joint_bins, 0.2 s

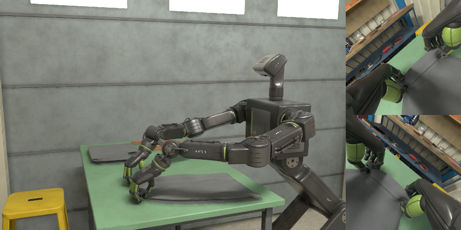R joints 75 1 -64 44 50 -59 29, 686 19 835, -2 11 -99, 97 23 1, 0, tips 17 45 120, 21 59 124, 4 61 124, -12 58 122, -28 59 110. L joints 79 29 -80 61 69 -52 26, 685 164 835, 0 -11 -99, -98 19 -2, 3, tips 17 -43 121, 21 -61 125, 4 -62 125, -13 -58 122, -28 -59 109. Torso joints 324. Base. Camera 899 1313 1329, -27 -95 -16, -96 28 0

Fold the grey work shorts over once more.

127 129 128 130 127 127 129 0 129 132 126 128 126 127 128 126 127 128 127 128 128 127 128 128 129 128 130 127 128 129 0 129 124 126 128 130 127 128 129 128 128 128 128 128 129 128 128 128 128 128
